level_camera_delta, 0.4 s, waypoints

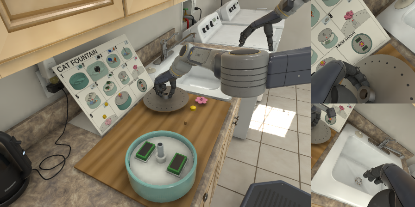R 397 296 797, 0 100 0, -77 0 64, 96, tips 15 -12 123, 21 106 124, 4 106 125, -13 107 122, -28 104 102. L 18 471 733, 0 100 0, 88 0 -48, 24, tips 15 -28 124, 24 -67 125, 6 -68 125, -10 -42 56, -22 -42 51. Base. Camera 1441, -4 58 82, 100 6 0

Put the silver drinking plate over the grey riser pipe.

R500500499 L494451430500500500485t502472490i498514496m500515494r500500500l500500500 B500500500
